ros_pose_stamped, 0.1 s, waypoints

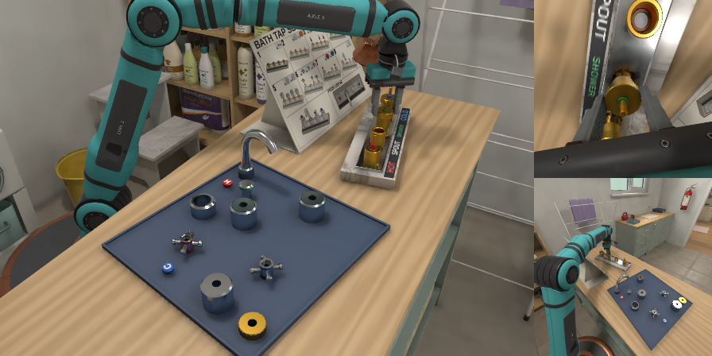R 843 33 85, 0 0 -100, -99 -14 0, 44. Base. Camera 567 -1078 652, -2 82 -58, 100 2 -1
pose: {position: {x: 0.8433, y: 0.0329, z: 0.0845}, orientation: {x: 0.756, y: -0.655, z: 0.000, w: 0.002}}
gripper: {position: 0.0441}
base: {forward: 0.0000, left: 0.0000, turn_left: 0.000}

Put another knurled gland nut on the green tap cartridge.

pose: {position: {x: 0.8423, y: 0.0330, z: 0.0841}, orientation: {x: 0.312, y: -0.950, z: -0.001, w: 0.003}}
gripper: {position: 0.0340}
